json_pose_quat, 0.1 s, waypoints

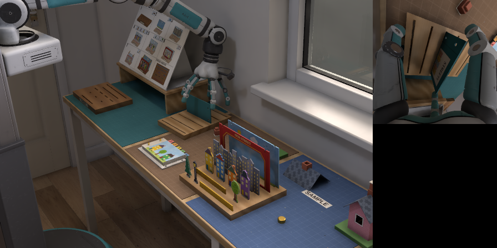R 628 -291 87, -26 2 -96, -74 64 22, 158, tips 0 -94 144, 90 -29 144, 56 76 144, -55 75 145, -89 -29 144. Base. Camera -622 -1700 929, 57 69 -45, 75 -65 -5
{"arm": {"position": [0.628, -0.291, 0.087], "rotation": [0.116, 0.420, -0.897, -0.066], "gripper": 0.158, "thumb": [0.000, -0.094, 0.144], "index": [0.090, -0.029, 0.144], "middle": [0.056, 0.076, 0.144], "ring": [-0.055, 0.075, 0.145], "little": [-0.089, -0.029, 0.144]}, "base": [0.000, 0.000, 0.000]}

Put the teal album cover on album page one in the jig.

{"arm": {"position": [0.629, -0.291, 0.081], "rotation": [0.115, 0.420, -0.898, -0.065], "thumb": [0.000, -0.093, 0.145], "index": [0.089, -0.028, 0.145], "middle": [0.055, 0.076, 0.145], "ring": [-0.055, 0.075, 0.146], "little": [-0.088, -0.029, 0.146]}}
